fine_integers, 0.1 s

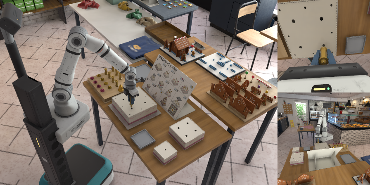R 307 -349 162, 0 -1 -100, -39 -92 1, 23. Base. Camera -712 -1072 1330, 63 41 -66, 55 -84 1
30741,-34941,16153,30720,-6229,-2,2280,0,0,0

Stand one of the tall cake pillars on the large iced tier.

30811,-34869,14361,30707,-6226,22,39,0,0,0
